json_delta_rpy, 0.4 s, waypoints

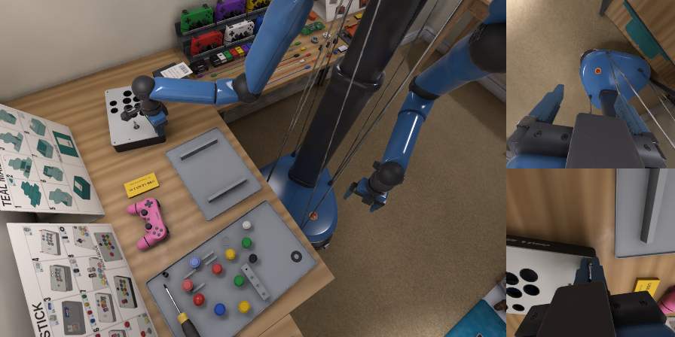R 310 -567 846, 0 0 -100, 41 91 0, 8. L 180 216 793, 0 0 -100, 0 -100 0, 94. Base. Camera 739 -33 1734, -45 -15 -88, -45 89 8

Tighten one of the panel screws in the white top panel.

{"right": {"position": {"x": -0.1, "y": 0.8, "z": -1.7}, "rotation": {"roll": 0.3, "pitch": 0.3, "yaw": -18.9}, "grip": 0.00}, "left": {"position": {"x": -0.2, "y": 0.1, "z": 0.4}}, "base": {"forward": 0.3, "left": 0.6, "turn_left": 0.0}}
